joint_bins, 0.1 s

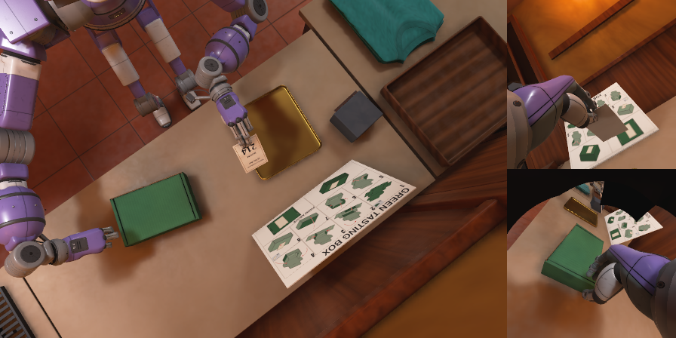R joints 100 46 -44 47 95 -94 -79, 595 -365 137, 0 0 -100, 26 97 0, 28, tips 15 26 124, 23 68 125, 6 68 125, -10 40 66. L joints 57 37 -44 128 -33 -62 65, 582 122 201, 82 1 -58, -58 0 -82, 0, tips 15 -41 123, 24 -52 125, 6 -53 125, -10 -43 56. Torso joints 333. Base. Camera 789 25 1179, -13 8 -99, 52 85 0

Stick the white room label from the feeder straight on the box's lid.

128 128 128 128 128 128 128 74 128 128 128 128 128 128 128 128 128 128 128 128 132 116 121 123 123 125 124 0 128 128 128 128 128 128 128 128 128 128 128 128 128 128 128 128
